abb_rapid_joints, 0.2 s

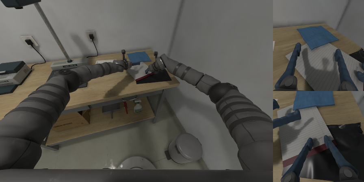R joints 70 26 -74 75 -148 65 16, 778 -110 28, 64 21 -74, 31 -95 0, 40. L joints 81 14 -104 51 24 -17 -96, 881 43 59, 86 -35 -37, -37 -93 1, 124. Camera 98 0 525, 67 0 -74, 0 -100 0
T_ROB_R: MoveAbsJ [70.5,26.5,-73.7,74.7,-148.4,64.8,16.4], vmax, fine, tool0;
T_ROB_R: g_MoveTo 40.1;
T_ROB_L: MoveAbsJ [81.2,13.8,-104.3,50.9,24.4,-17.3,-96.1], vmax, fine, tool0;
T_ROB_L: g_MoveTo 123.6;

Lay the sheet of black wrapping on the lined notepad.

T_ROB_R: MoveAbsJ [70.1,26.3,-73.8,74.1,-148.3,64.4,16.3], vmax, fine, tool0;
T_ROB_L: MoveAbsJ [78.0,7.4,-101.5,41.4,17.1,-9.8,-97.5], vmax, fine, tool0;
T_ROB_L: g_MoveTo 124.0;
